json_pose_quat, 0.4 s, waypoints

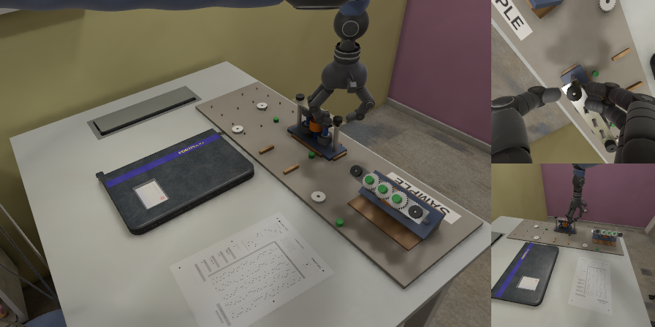R 631 -810 128, -1 1 -100, -25 97 2, 38, tips 0 -31 159, 15 29 159, -15 30 160. Base. Camera -231 -836 705, 72 25 -65, 27 -96 -7
{"arm": {"position": [0.631, -0.810, 0.128], "rotation": [0.004, 0.125, -0.992, -0.008], "gripper": 0.038, "thumb": [0.000, -0.031, 0.159], "index": [0.015, 0.029, 0.159], "middle": [-0.015, 0.030, 0.160]}, "base": [0.000, 0.000, 0.000]}

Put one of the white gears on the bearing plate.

{"arm": {"position": [0.630, -0.810, 0.131], "index": [0.015, 0.029, 0.160]}}
